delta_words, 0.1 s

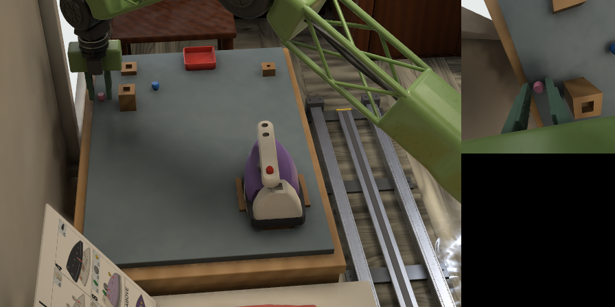R -299 1032 1400, -1 100 -1, 100 1 8, 28. Base. Camera 1054, 0 65 76, 100 0 0

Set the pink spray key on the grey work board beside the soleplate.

R right 0 close 18 B500500500
